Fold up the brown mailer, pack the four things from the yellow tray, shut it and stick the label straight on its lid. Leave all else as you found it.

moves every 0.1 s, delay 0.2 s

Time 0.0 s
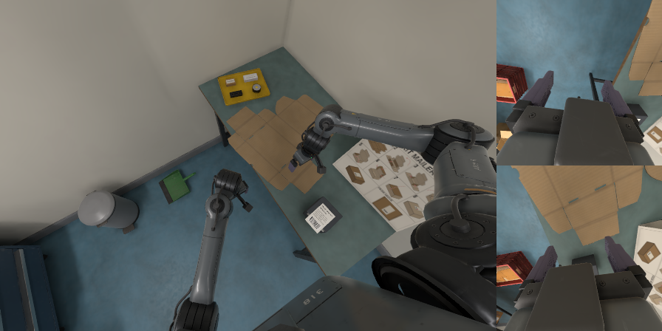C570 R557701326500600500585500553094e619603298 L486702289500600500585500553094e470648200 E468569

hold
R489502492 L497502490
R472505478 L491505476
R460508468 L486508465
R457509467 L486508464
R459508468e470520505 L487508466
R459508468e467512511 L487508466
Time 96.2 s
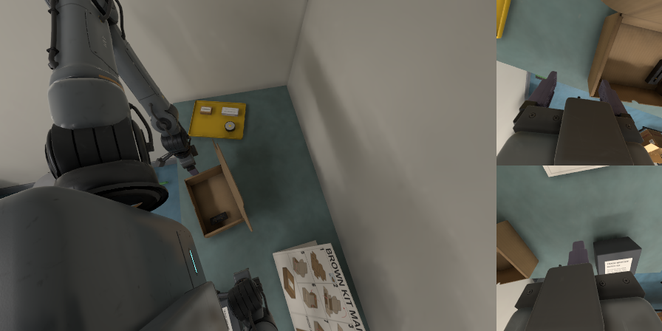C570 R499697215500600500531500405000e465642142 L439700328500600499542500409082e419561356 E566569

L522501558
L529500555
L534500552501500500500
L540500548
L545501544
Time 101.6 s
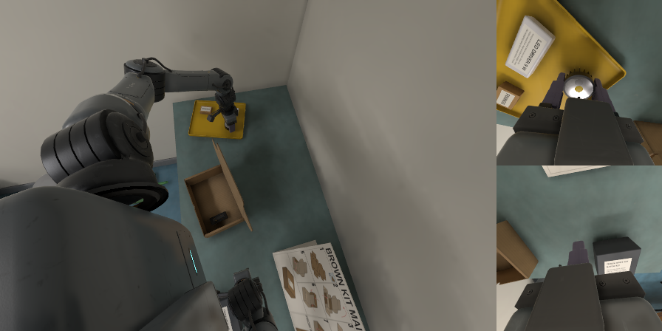C570 R499697215500600500531500405000e465642142 L476719385500600500543500410053e429606350 E566569

L466457476500501500500
Re500500500 L465465464e506408509
L464470455
L465475448
L470481443
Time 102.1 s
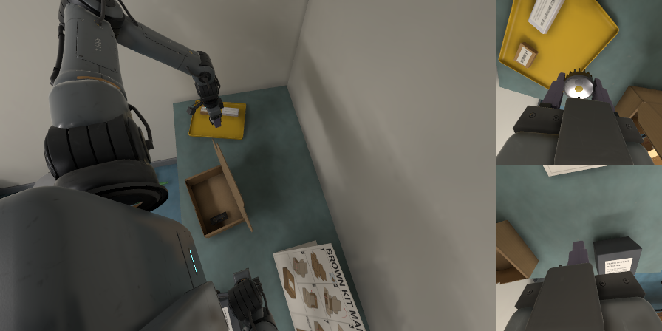C570 R499697215500600500531500405000e465642142 L460695375499600501541501409053e420565356 E566569

L478487440
L484492437499500500500
L490498435
L495502435499500500500
L501506435
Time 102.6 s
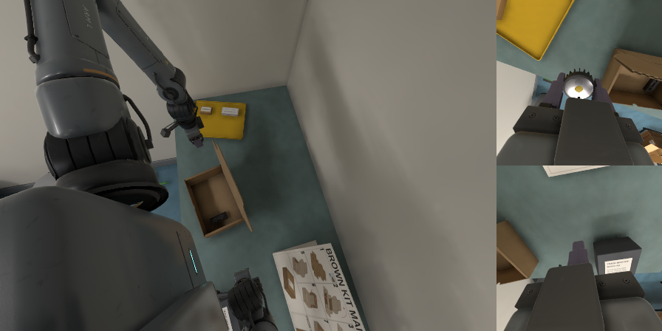C570 R499697215500600500531500405000e465642142 L446685343500600501542501409053e423544354 E566569

L506510435
L510515436
L514519439
L518525444
L520532449
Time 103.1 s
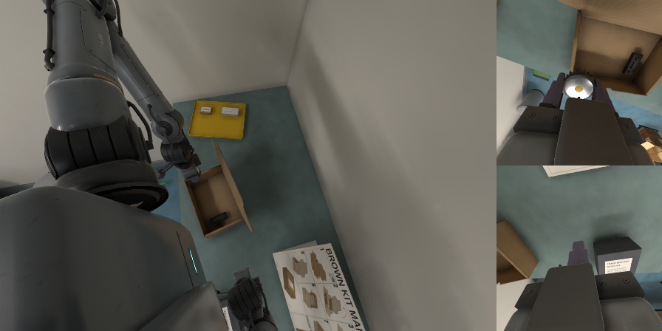C570 R499697215500600500531500405000e465642142 L447689307500600500542500409053e417565355 E566569

L514538467
L505543488
L499545500
L499544502
L500534500
